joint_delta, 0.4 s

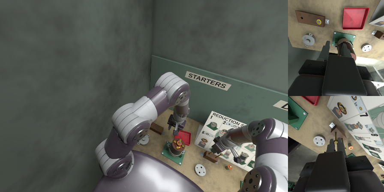R joints 9 29 52 78 0 20 -64, 428 -245 142, 1 0 -100, 82 -57 1, 12. L joints -24 33 28 97 1 23 23, 404 32 199, -1 0 -100, -1 -100 0, 40. Torso joints 906. Base. Camera 12 37 930, 57 32 -75, 48 -88 0

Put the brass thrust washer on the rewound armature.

R500500500501500499500488 L585613525426486433427500 B500500500
